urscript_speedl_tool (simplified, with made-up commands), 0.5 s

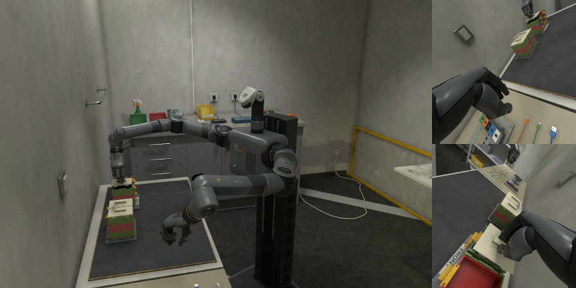R -503 683 1618, 0 100 0, 21 0 -98, 8, tips 16 35 123, 25 59 124, 6 59 124, -14 43 56. L -143 652 994, -9 99 7, 92 11 -39, 18, tips 17 -29 123, 25 -64 125, 6 -64 125, -13 -40 67. Base. Camera 1681, 0 29 96, 100 1 0

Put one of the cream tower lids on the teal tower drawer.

right: speedl(in_tool([0.005, 0.000, 0.001, 0.01, 0.00, 0.00]), a=5)
right: rq_move(255)
right: set_thumb([0.000, 0.000, 0.000])
right: set_index([0.000, 0.000, 0.000])
right: set_middle([0.000, 0.000, 0.000])
right: set_ring([0.000, 0.000, 0.000])
left: speedl(in_tool([0.000, 0.000, 0.000, 0.00, 0.00, 0.00]), a=5)
left: rq_move(205)
left: set_thumb([0.000, 0.000, 0.000])
left: set_index([0.000, 0.000, 0.000])
left: set_middle([0.000, 0.000, 0.000])
left: set_ring([0.000, 0.000, 0.000])
set_base([0.000, 0.000, 0.000])
